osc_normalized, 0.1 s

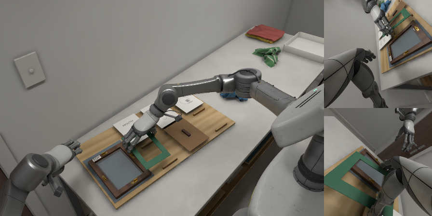R 642 -19 839, 20 9 -98, 8 99 11, 104, tips 8 -20 128, 25 120 130, 6 119 132, -11 120 128. L 701 291 917, 44 4 -89, -27 96 -9, 104, tips 7 26 126, 25 -129 125, 7 -129 125, -11 -129 121. Base. Camera 39 442 1677, 54 -53 -65, -71 -70 -2

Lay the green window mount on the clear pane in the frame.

[0.046, 0.125, -0.012, -0.014, -0.006, 0.001, -1.00, 0.000, 0.000, 0.000, 0.000, 0.000, 0.000, 0.000, 0.000, 0.000, 0.000, 0.000, 0.000, 0.000, 0.000, 0.000, 0.000, 0.000, 0.000, -1.00, 0.000, 0.000, 0.000, 0.000, 0.000, 0.000, 0.000, 0.000, 0.000, 0.000, 0.000, 0.000, 0.000, 0.000, 0.000]
